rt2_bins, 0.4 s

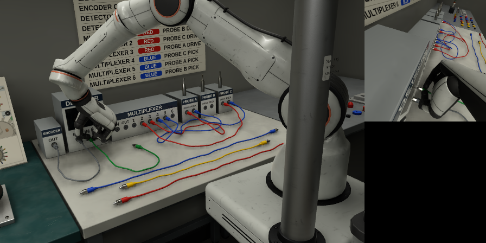R 727 307 37, 35 27 -90, 3 -96 -28, 0, tips 24 50 155, 26 77 157, 9 64 89, -14 61 80, -31 59 73. Base. Camera -376 525 482, 83 -44 -34, -48 -88 -4

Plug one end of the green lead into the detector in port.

0 130 128 128 128 128 128 255 128 130 127 128 126 127 128 128 128 128 128 128 128 128 128 128 128 128
